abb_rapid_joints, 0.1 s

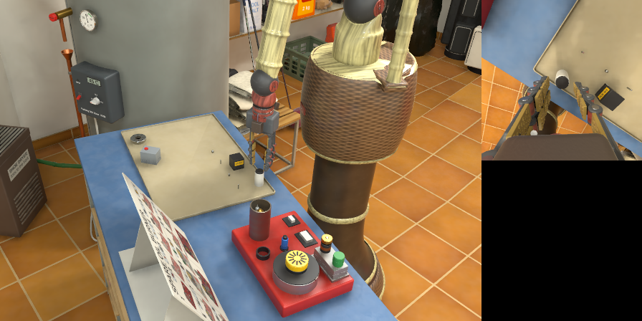R joints -33 21 47 98 1 13 -21, 403 249 100, 0 0 -100, 81 -59 0, 42. Torso joints 448. Base. Camera 685 1513 997, -14 -81 -57, -99 15 2
MoveAbsJ [-33.5,21.4,46.9,98.2,1.0,13.2,-21.1], vmax, fine, tool0;
g_MoveTo 42.5;
Set_torso [447.9];
Set_base [0.0,0.0,0.0];

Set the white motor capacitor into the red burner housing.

MoveAbsJ [-33.5,23.5,47.5,96.7,1.0,11.9,-21.1], vmax, fine, tool0;
Set_base [0.1,0.0,0.0];
